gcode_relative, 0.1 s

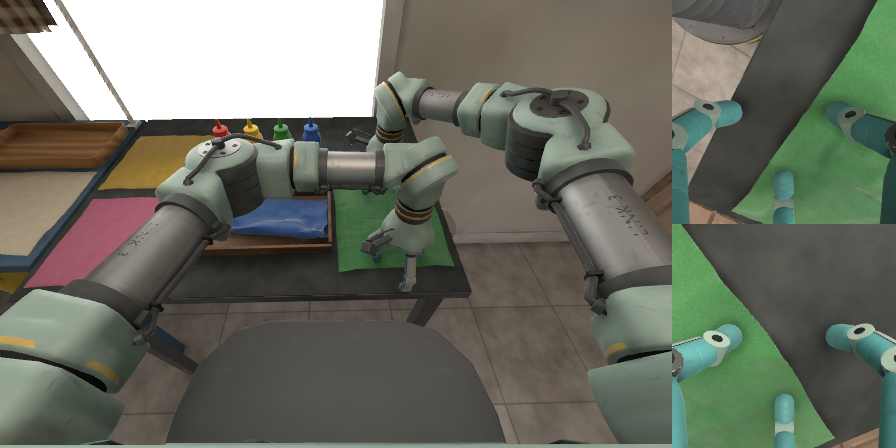R 655 -118 17, 9 0 -100, 54 -84 5, 76, tips 0 -46 147, 40 23 147, -39 23 146. L 401 -131 17, -8 -1 -100, 46 89 -4, 75, tips 0 46 147, 40 -23 147, -39 -23 147. Base. Head 0 50. Camera 102 -1 511, 64 0 -77, 0 -100 0

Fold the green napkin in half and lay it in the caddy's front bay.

T1 G91 G1 X0.1 Y0.1 Z0.3 A0.0 B0.0 C0.0 S76.4
T1 M100 (thumb) 0.0 -0.3 -1.0
T2 G91 G1 X0.2 Y0.0 Z-0.6 A0.0 B0.0 C0.0 S76.8
